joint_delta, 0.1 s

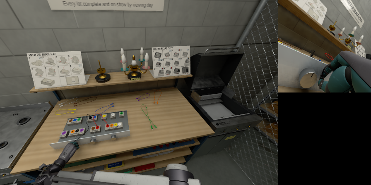R joints -69 73 193 -76 -88 118, 483 536 53, 63 -16 -76, 65 -44 62, 0, tips 15 41 122, 16 62 122, 6 33 74, -8 28 64, -17 31 57. Torso joints 692. Base. Camera 37 153 825, 77 -18 -61, -23 -97 0

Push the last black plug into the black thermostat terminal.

R501494502500502506500t501512495i502488497m501499497r500501498l501500500 B500500500
